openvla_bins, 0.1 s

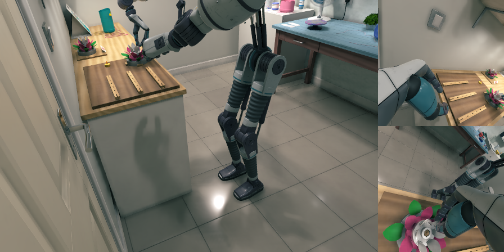R -318 -529 1634, -23 91 36, 97 22 5, 0, tips 21 48 153, 33 66 154, 9 67 154. L -124 -285 1008, -6 2 100, 95 -30 6, 16, tips 22 -32 153, 23 -83 155, 9 -55 92. Base. Camera 1398, -7 -83 -56

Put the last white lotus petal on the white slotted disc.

128 129 128 128 128 128 0 128 128 128 128 128 128 128 128 128 128 128 128 128 128 128 35 128 128 128 128 128 128 128 128 128 128 128 128
